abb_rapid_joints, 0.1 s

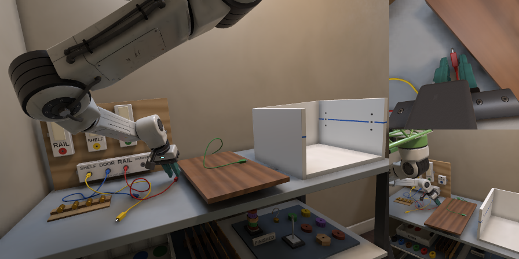R joints -85 67 120 105 -69 -45 8, 700 65 36, 29 -34 -90, -58 -81 12, 20. Torso joints 557. Base. Camera -5 231 305, 92 -36 -14, -37 -92 -10
MoveAbsJ [-85.0,67.1,119.7,105.3,-68.9,-45.4,7.7], vmax, fine, tool0;
g_MoveTo 20.0;
Set_torso [556.5];
Set_base [0.0,0.0,0.0];

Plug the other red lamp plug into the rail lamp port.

MoveAbsJ [-84.7,65.7,120.6,103.6,-67.9,-44.4,8.2], vmax, fine, tool0;
